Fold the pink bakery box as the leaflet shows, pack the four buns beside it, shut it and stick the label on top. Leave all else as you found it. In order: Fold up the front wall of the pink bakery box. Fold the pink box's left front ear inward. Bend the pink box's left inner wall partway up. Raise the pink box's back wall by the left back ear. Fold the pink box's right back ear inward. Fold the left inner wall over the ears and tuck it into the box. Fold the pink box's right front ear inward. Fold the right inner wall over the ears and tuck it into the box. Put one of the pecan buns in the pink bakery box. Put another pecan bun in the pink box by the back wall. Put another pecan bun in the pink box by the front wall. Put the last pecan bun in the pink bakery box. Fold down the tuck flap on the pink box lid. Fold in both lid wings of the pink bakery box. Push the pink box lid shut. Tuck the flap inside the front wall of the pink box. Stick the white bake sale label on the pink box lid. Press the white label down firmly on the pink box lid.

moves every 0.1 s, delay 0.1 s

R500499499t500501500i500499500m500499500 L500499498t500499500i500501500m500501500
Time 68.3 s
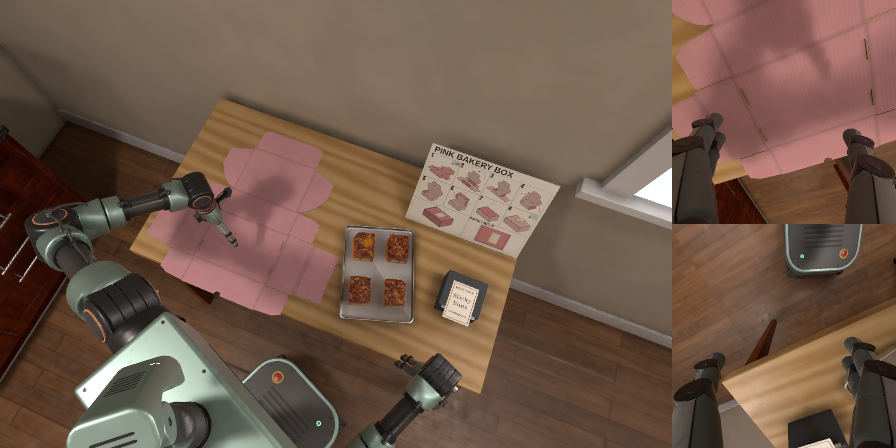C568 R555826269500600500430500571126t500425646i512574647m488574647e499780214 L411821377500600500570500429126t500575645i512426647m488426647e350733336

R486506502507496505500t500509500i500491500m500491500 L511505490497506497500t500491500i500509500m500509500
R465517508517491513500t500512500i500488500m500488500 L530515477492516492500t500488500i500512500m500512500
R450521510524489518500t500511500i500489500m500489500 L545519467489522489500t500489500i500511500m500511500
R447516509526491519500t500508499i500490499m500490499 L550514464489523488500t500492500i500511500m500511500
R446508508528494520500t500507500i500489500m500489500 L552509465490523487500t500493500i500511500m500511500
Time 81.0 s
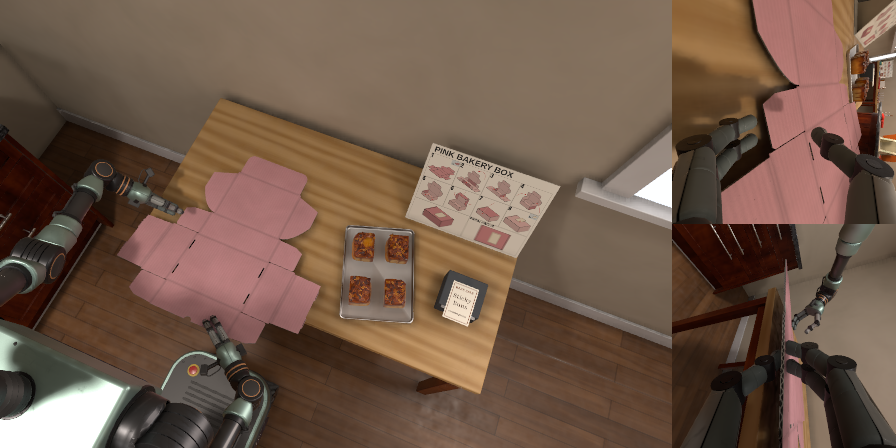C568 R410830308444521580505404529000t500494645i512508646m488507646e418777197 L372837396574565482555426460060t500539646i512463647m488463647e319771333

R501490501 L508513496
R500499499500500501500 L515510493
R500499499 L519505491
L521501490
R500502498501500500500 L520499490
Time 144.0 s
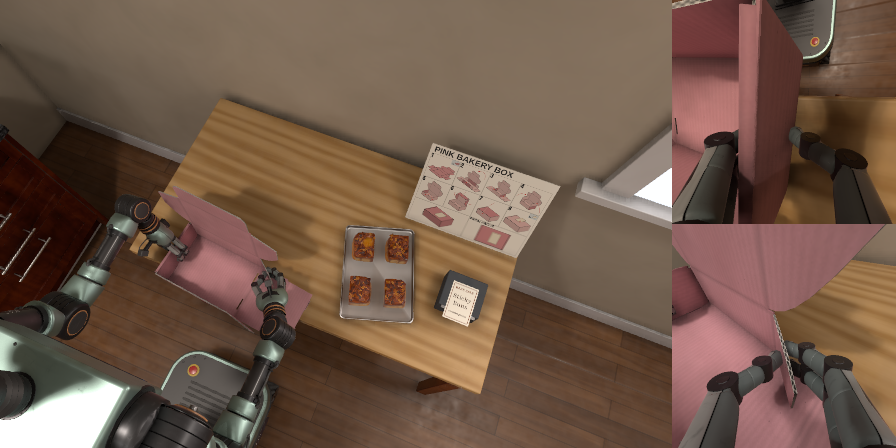C568 R448837345477553582596500527000t500492644i512505646m488506646e432789225 L377845362528592475415537539007t500513644i512489644m488489644e331786303

L501499500497500493500
L501499500497500493500
L500498499497500494500
L500497499499500498500
L501498499502499503500
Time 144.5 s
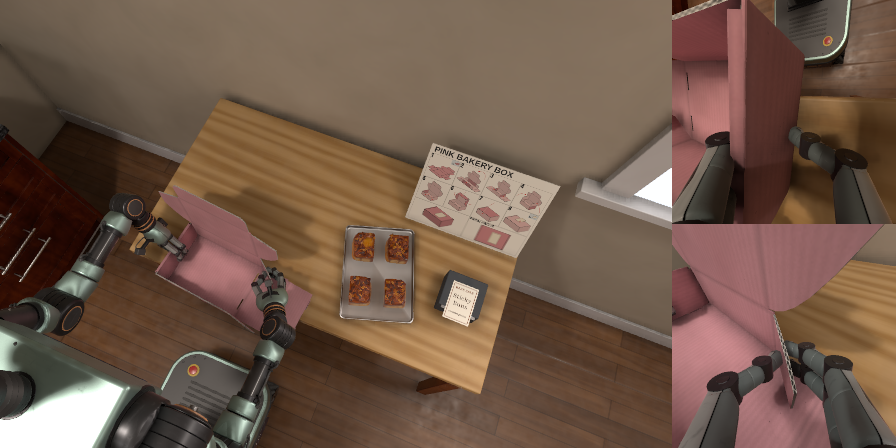C568 R448837345477553582596500527000t500492644i512505646m488506646e432789225 L377845362536588470419545537007t500513644i512489645m488489644e327786306

L502498499504499506500
L502499498504500507500
L501500499504500508500
L501500498504500508500i500517492m500515494
L501499498502500505500
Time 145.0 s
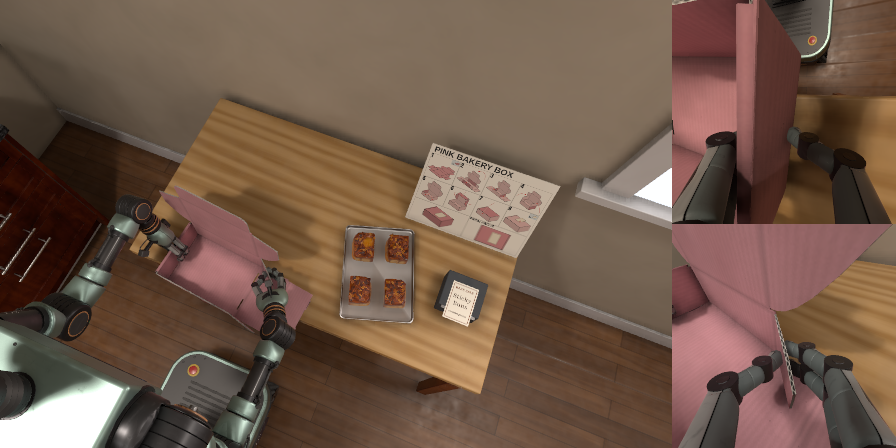C568 R448837345477553582596500527000t500492644i512505646m488506646e432789225 L377845363524594477414531540005t500511643i512490645m488489645e332786303

hold
hold
hold
R514502501500495500500 L513501491500496500500
R526502503500492500500t500517491i500483490m500482491 L523501484500492500500
R523502502500494500500 L520503486
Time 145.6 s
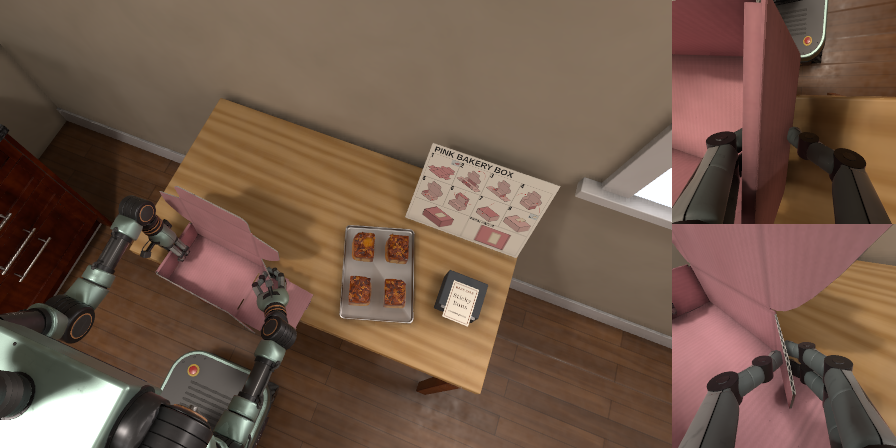C568 R449837345475553581596500529000t500492644i512505646m488506646e435789225 L378845361522595479412528538004t500511643i512490645m488490645e336786300

R509502500 L509505494
L501508498
L499508499
L500508498
L500508498
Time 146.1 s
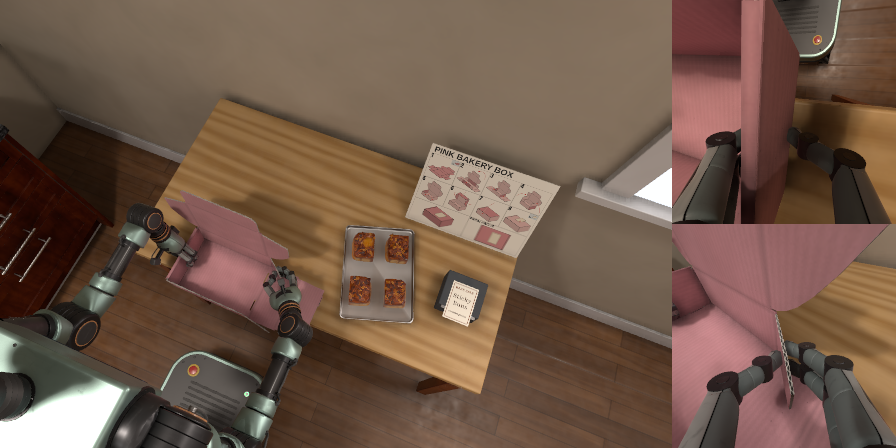C568 R455837345471553580594500534000t500492644i512505646m488506646e443788227 L384846358523595480410529534004t500510642i512490644m488489645e339786297

hold
hold
R499502497498494496500t500513494i500487494m500487494
R499502494496487492500t500505498i500495498m500495498
R499503492496484490500t500499500i500501500m500501500
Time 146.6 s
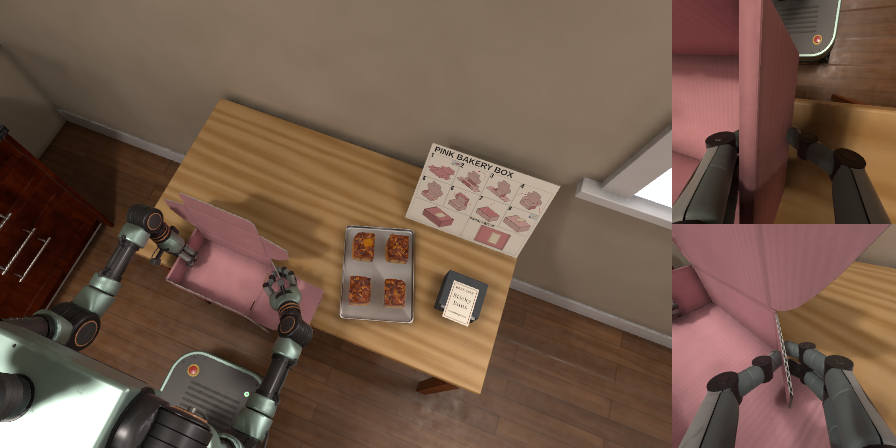C568 R455837345470554579593498537000t500491644i512505646m488506646e443788227 L384846358523595480410529534004t500510642i512489644m488489645e339786297

R499503491497484490500t500498500i500501500m500502500
R499503490497483491500t500497500i500502500m500504500 Lt500479489i500518492m500518492
R499502491497483491500t500496500i500502499m500505500
R498501491497483492500t500487500i500513499m500514500
R498501491498483493500t500485501i500518499m500517501
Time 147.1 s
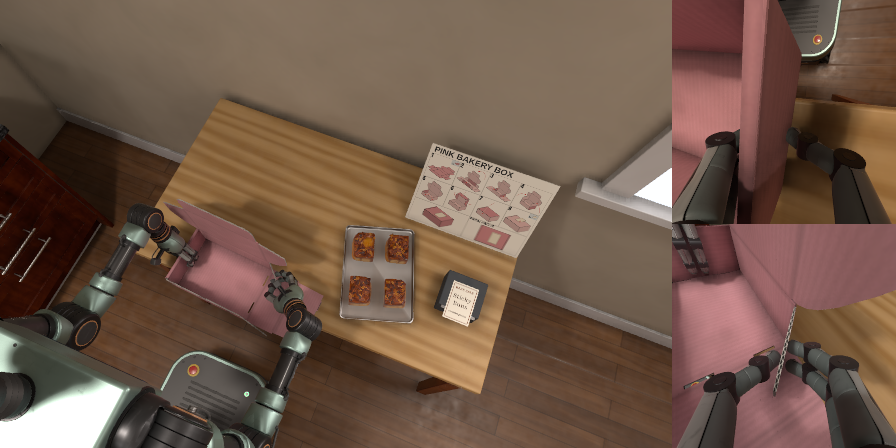C568 R454839340459564565577486562006t500488645i512512647m488509646e448788230 L384846358523595480410529534004t500509642i512490644m488489645e339786297

R498501492498483493500i500518498
R497500492499484494500i500513498
R488499493498489497500
R478499493498494501500i500502500
R472498497499497502500i500497500
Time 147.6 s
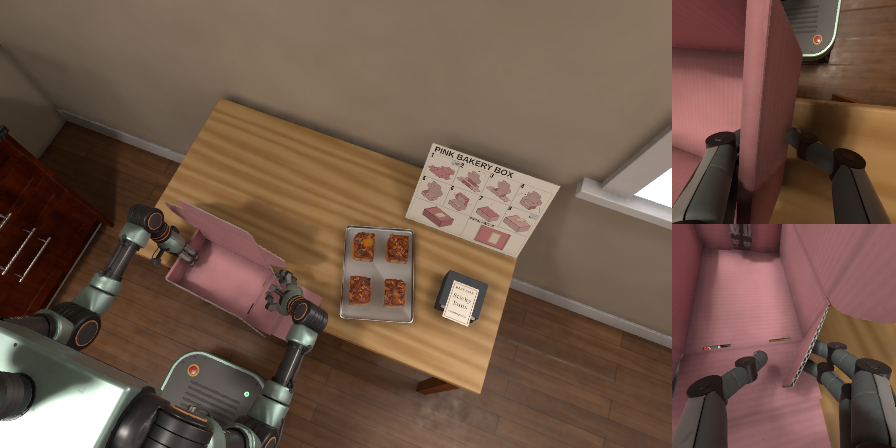C568 R452840335450571550555481582040t500473646i512535645m488526647e450787234 L384846358523595480410529534004t500509642i512490644m488489645e339786297

R471499502i500495501
R472499508500500500500i500491501
R474500513500501499500i500492501
R478499518i500493501
R482499522
